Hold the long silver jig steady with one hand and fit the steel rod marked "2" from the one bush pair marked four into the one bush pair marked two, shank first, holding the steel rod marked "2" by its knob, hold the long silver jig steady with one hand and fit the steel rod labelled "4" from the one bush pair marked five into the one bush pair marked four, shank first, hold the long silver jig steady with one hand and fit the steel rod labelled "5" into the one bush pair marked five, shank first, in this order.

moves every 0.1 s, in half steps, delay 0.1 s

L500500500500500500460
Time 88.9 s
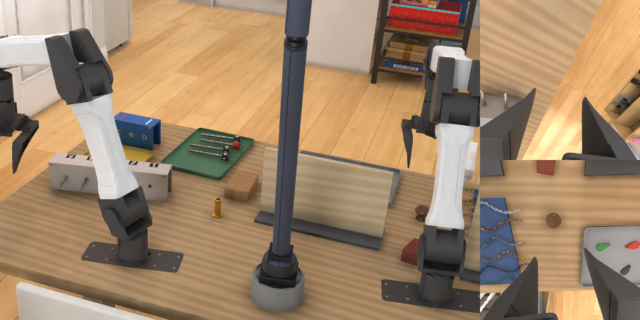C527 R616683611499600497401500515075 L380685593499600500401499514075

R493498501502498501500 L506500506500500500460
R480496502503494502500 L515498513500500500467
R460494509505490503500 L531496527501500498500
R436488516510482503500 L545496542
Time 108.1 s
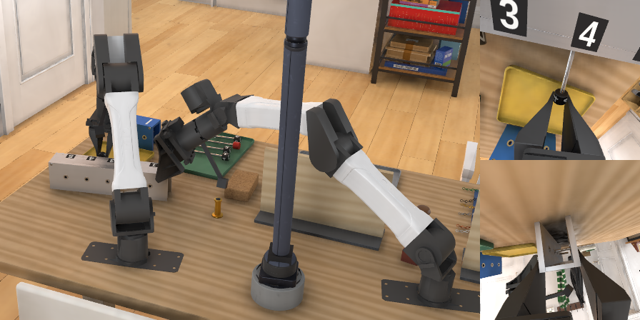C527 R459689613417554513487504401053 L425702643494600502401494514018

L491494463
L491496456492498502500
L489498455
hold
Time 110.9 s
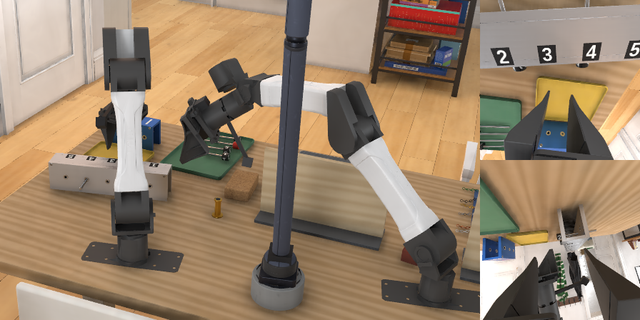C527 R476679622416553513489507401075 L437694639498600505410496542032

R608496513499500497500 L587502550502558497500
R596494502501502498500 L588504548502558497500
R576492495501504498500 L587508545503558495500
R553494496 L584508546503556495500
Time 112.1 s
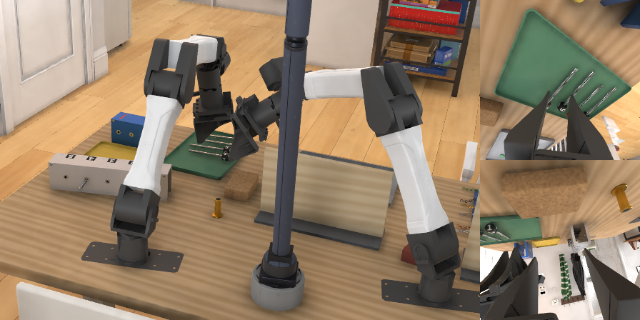C527 R501679624418556514487506401075 L489697666515599507508492599032

L574512531507548495500
L557512521506536497500
L538508515505524499500
L521508507503514499500
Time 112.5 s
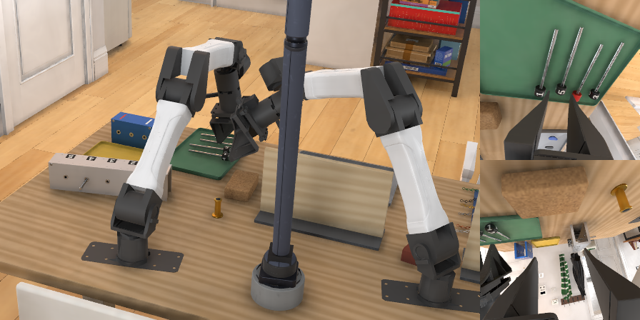C527 R501679624418556514487506401075 L499699670518598506531488594032

L510506506
hold
hold
L506504501501500498496
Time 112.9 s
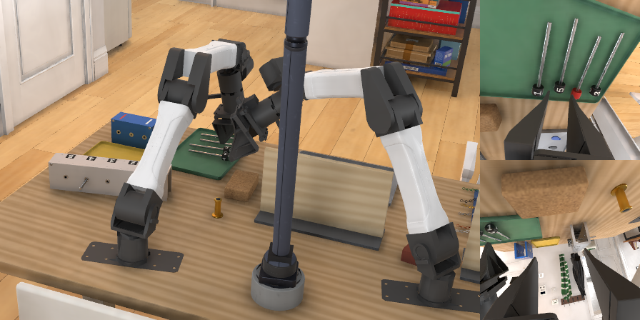C527 R501679624418556514487506401075 L501699671519598506535487593032

L511510501
L513522501503500499500
L516530500
L513538498497500501500
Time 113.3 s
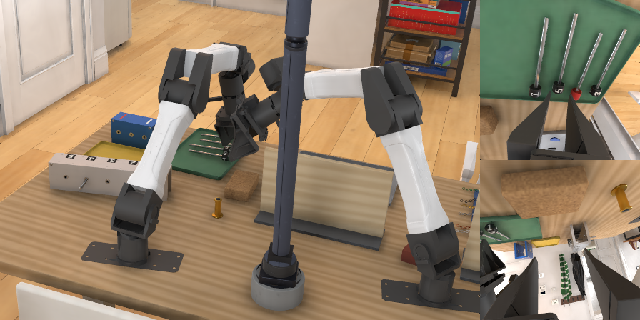C527 R501679624418556514487506401075 L502702671519598508535486593028

L507534499
L504528500
L503522499499500502471
L503516499
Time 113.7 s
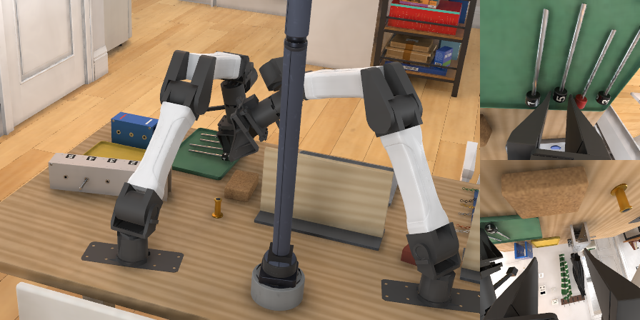C527 R501679624418555514487506401075 L504707672519598507535486593028

L500514496497500501500
hold
hold
L503514495
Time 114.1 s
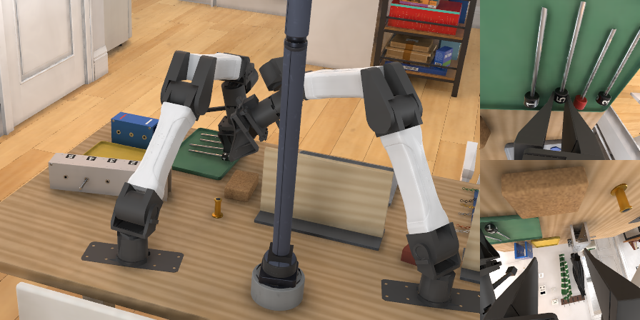C527 R501679624418556514487506401075 L504708672519598507535486593018

hold
hold
L496490500500500500500
L489466503503498499500
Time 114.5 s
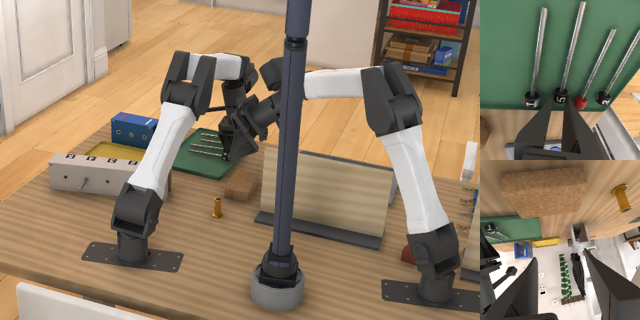C527 R501679624418556514487506401075 L503707672519598508535486593018

L474448497501488498500
L453440494500476500500
L425444490496460502500
R500494500 L409456485495448504500
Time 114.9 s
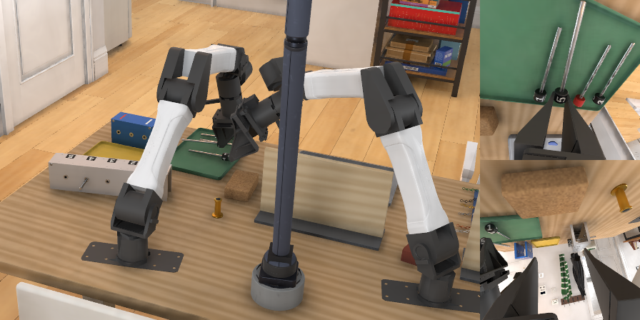C527 R501679624418555514487506401075 L497701670517598507525489596018

R489498499 L400462482493442505500
R477502501500498500500 L401464480493440505500
R455504502 L400470478493440505500
R435506502499496502500 L400476478494438503500
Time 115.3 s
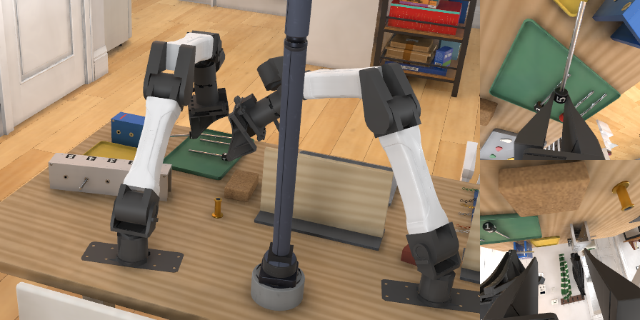C527 R499679624418555514488506401075 L478695667511599507486495599018

R412508493499496502500 L398478481495438504500
R397508487 L398482485498440503500
R391506473 L398490485497440505500
R397504459497502498500 L398500485497440505500
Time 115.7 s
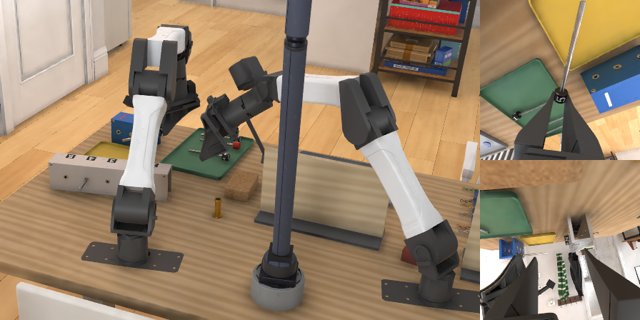C527 R481679623417554513489507401075 L458692664505600507447497585018

R415506451 L397508487497440505500
R433508452497504498500 L395514491498438503500
R455510463 L396524493498438503500
R470510476497502498500 L396530493498440503500
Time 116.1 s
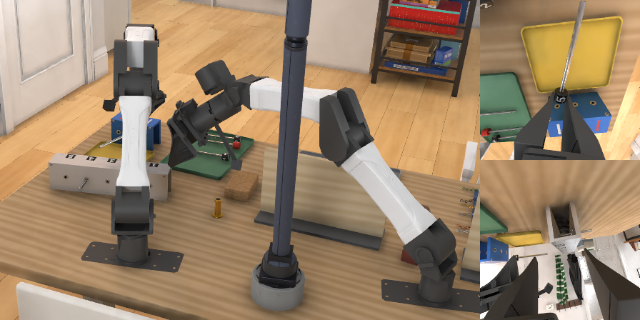C527 R465680614417555514487505401075 L436694662499600506415496552018

R485508487 L404532494500444504500
L415526495501450505500
L436518498502462504500
L456512500502474504500
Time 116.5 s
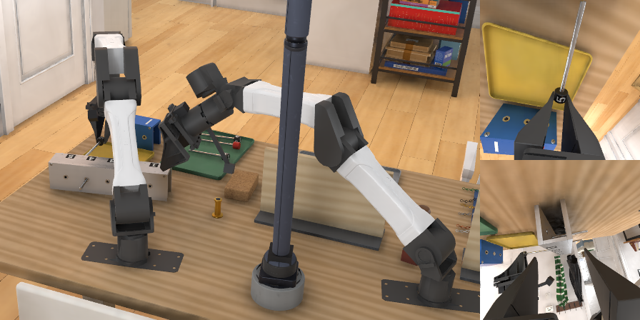C527 R462680612417555513488505401075 L421699661495600505403494524018

L475508500502486501500
L488504500500494500500
hold
hold
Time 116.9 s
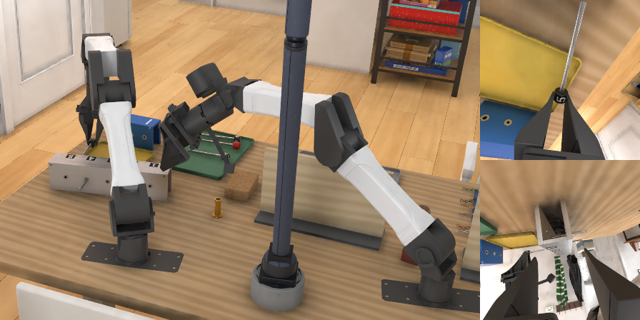C527 R462680612417555513488505401075 L416700661494600506401493515018

R495514504 L496502495501500498500
R490524506500502500500 L492502491500502496500
R487538511 L492500486
R484544507 L491496488
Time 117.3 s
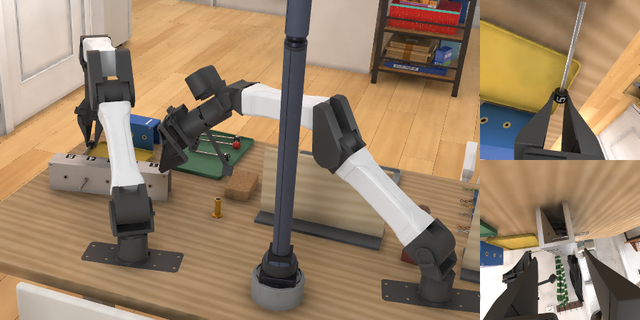C527 R461682612417555513487505401075 L416701660496600506401495516018

R484542504 L494496490499500502500
R487532502500500500460
R490518501500500500460
R495508501500500500460
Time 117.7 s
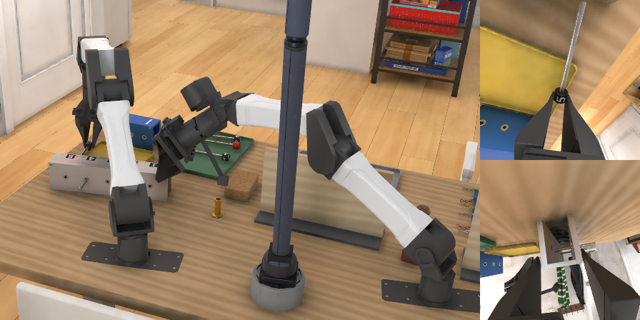C527 R459689613417555513487504401055 L415701658496600505401495516018

R495506504502502501490
R495504501502502501490
R496506502502502501490
hold
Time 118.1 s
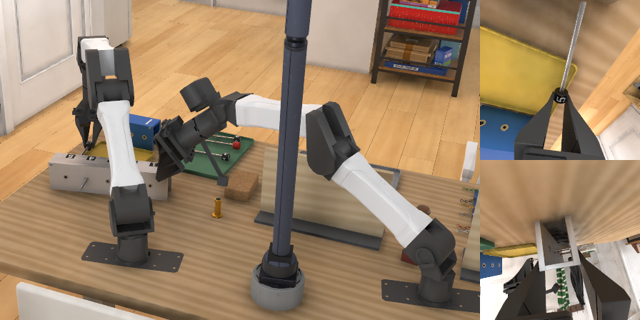C527 R459689613418555513487504401053 L415702658496600505401495516018

hold
hold
hold
L499492490501500503500
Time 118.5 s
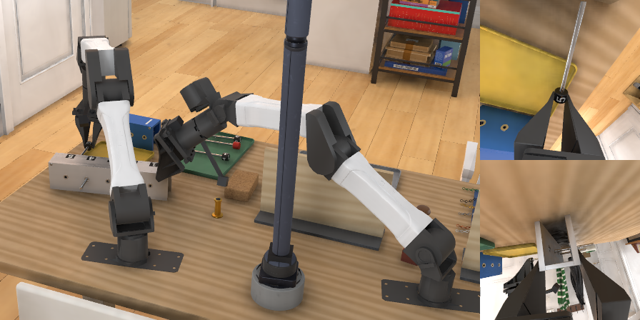C527 R459689613418555513487504401053 L415702658496600505401495516018

L498492483500500504500
L494494478499500506500
L493496480497500505500
R496506502 L489502475493498505500
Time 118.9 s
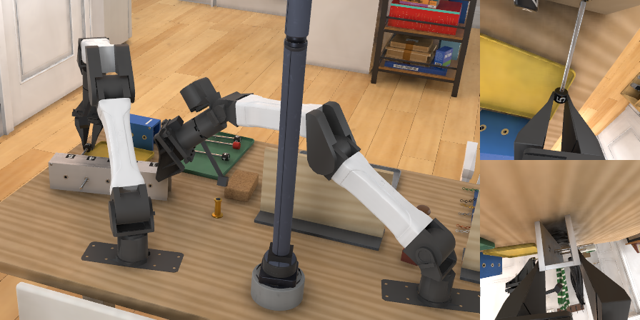C527 R459689613418555513487504401053 L415701655493600504402492516018

L489506471487498502500
L494506471487498499500
L501502478489496499500
L497496477490498501500
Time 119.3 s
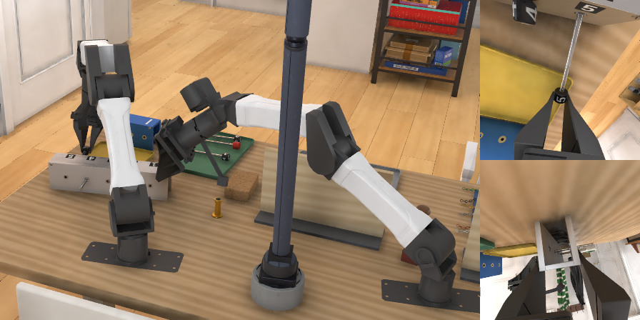C527 R459689613418555513487504401053 L414702653493600500401493515018

L491488476493498505500
L494490483499500506500
L497492489505500507500
L498494492
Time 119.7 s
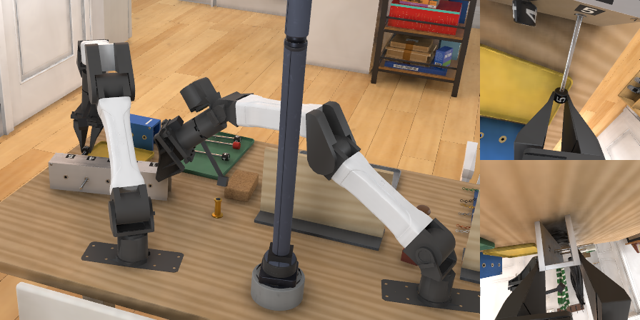C527 R459689613418555513487504401053 L414702652491600502402491516018

hold
hold
L497494482499498497500
L496494470499498493500
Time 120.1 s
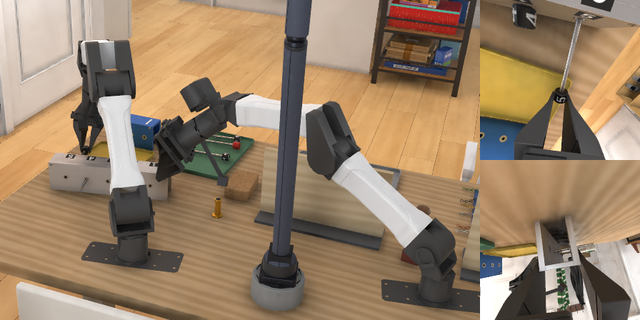C527 R459689613418555513487504401053 L414702652490599504402490515018

L498494460
L495496456497500498500
L497496457494500499500
L498498460493500501500
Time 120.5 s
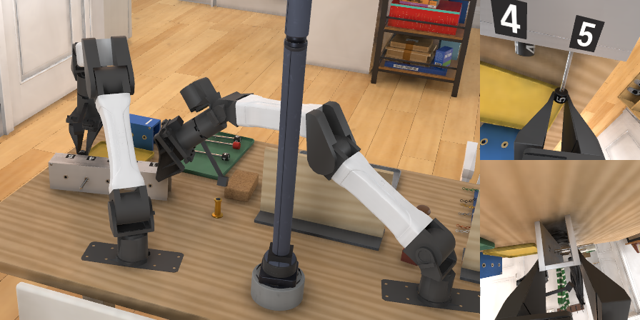C527 R459689613418555513487504401053 L413702644493600502401493515018

L496498459493498501500
L494500450
L493502452
L494502462488498500500
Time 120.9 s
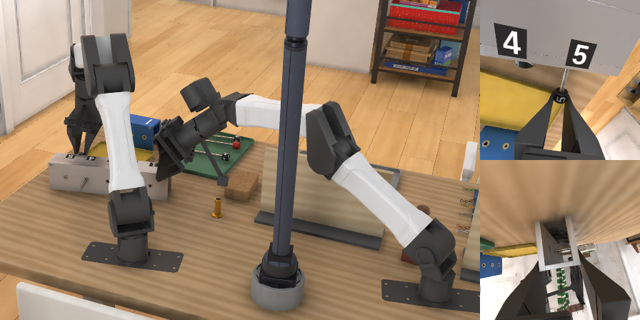C527 R459689613418555513487504401053 L413701641493600504401492515018

hold
hold
L496500468491498500500
L494498462496500500500
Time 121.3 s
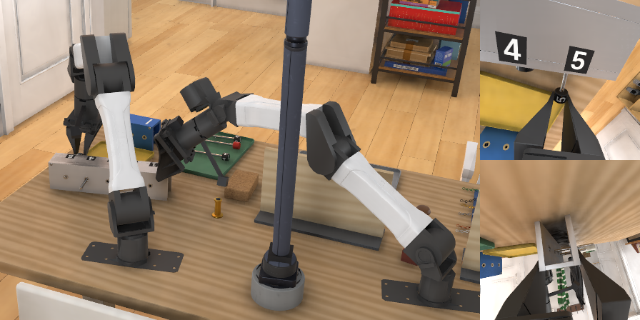C527 R459689613418555513487504401053 L413701641493600504401493514018

L494500450
L495500444496500500500
L495500449
L496500454
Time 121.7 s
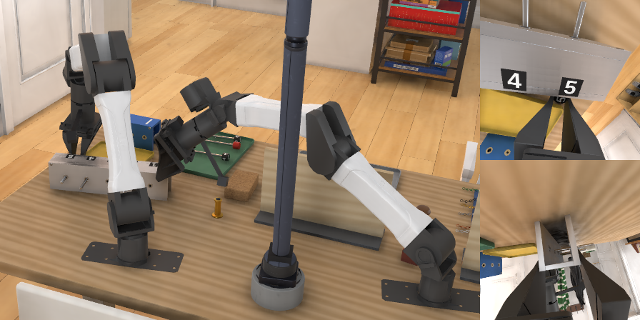C527 R459689613418555513487504401053 L412701633494600504401493515018

L497500464
L498500471
L498500476
hold
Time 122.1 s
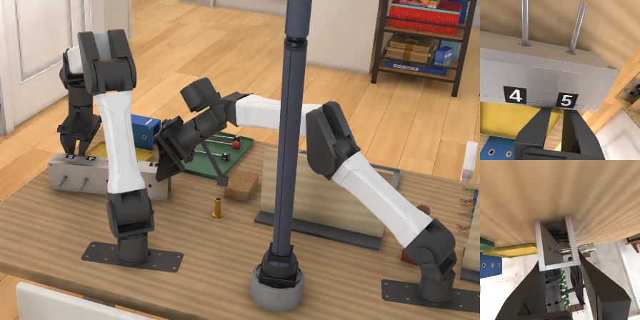C527 R459689613418555513487504401053 L411701630493600506401492515018

L498500476
hold
R496506502500502500522 L497500477494498499514
R496504502 L499498486497500498500
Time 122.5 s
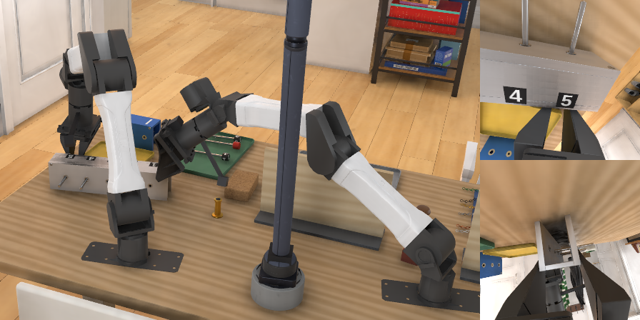C527 R459689613418555513487504401053 L412701630493600506401492514018

R497500501500500500500 L499494495500500500500
R505488503 L503482502502500501500
R512476502502500501500 L507470504
R520456502 L507450508502500501500
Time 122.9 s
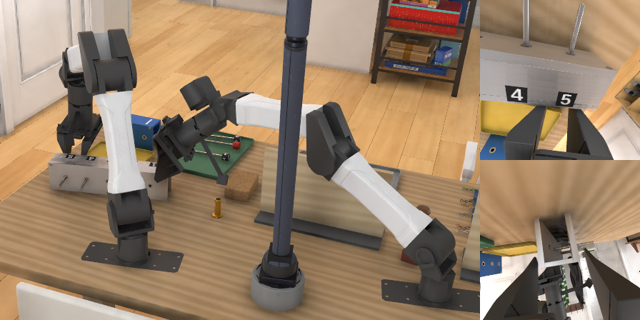C527 R459687614417555513487504401075 L412699631494600507401493514032

R527434501 L509436517504502500500
R527420501 L507434532512502500500
R523422499 L506444542515500497500
R517444498 L506458538515500497500
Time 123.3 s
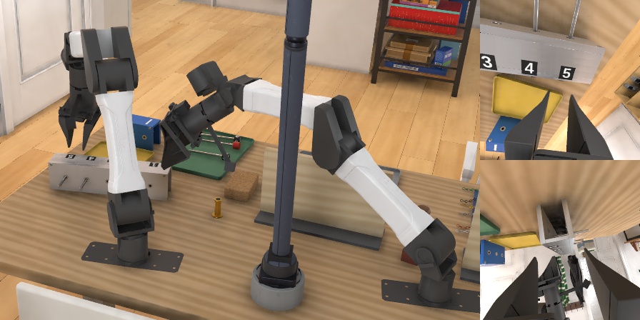C527 R464677614418555513487504401075 L413689635494599511401492515032

R511470497500500500500 L506472526511500497500
L504488514505500499500
hold
L502498504
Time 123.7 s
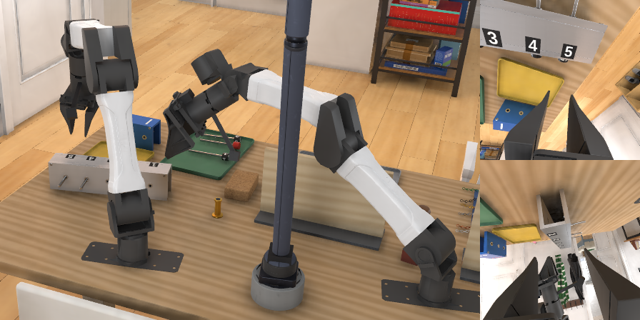C527 R465673613418555513487504401075 L414684639495598518401493514032

hold
hold
R502498501
hold
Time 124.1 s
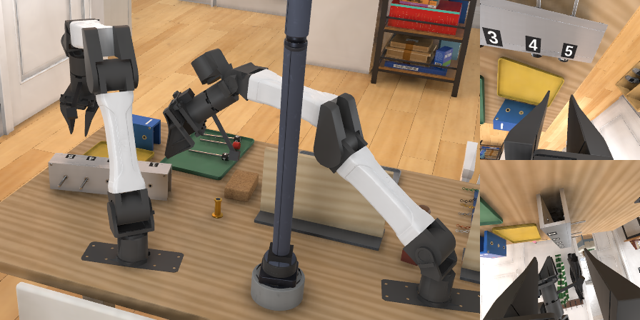C527 R465672613418555513487504401075 L414684639495598518401492514032

hold
hold
hold
hold
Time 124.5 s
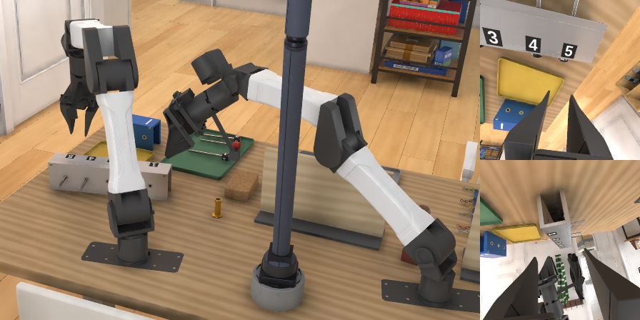C527 R465672613418555513487504401075 L414684639495598518401492514032

hold
hold
hold
hold
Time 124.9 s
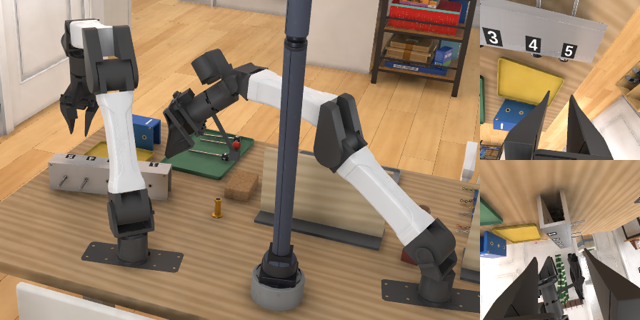C527 R465672613418555513487504401075 L414684639495598518401492514032

hold
hold
hold
hold
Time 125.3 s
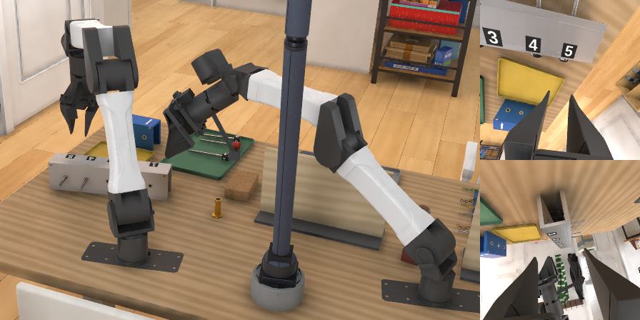C527 R465672613418555513487504401075 L414684639495598518401492514032

done
